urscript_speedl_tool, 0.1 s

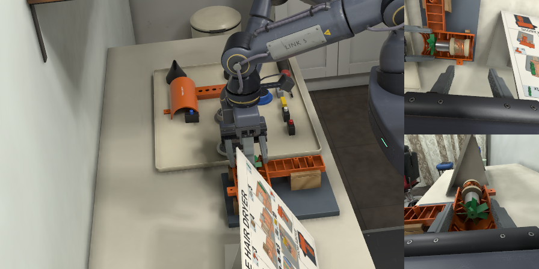R 23 968 1243, 7 14 -99, -100 0 -7, 66. L 19 843 1119, 0 100 0, 7 0 -100, 60. Base. Camera 1810, -5 58 81, 100 9 0

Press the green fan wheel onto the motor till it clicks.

speedl(in_tool([0.004, -0.002, -0.042, 0.00, 0.00, 0.00]), a=5) # right
rq_move(103) # right
speedl(in_tool([0.000, 0.000, -0.010, 0.00, 0.00, -0.17]), a=5) # left
rq_move(116) # left
set_base([0.000, 0.000, 0.00])
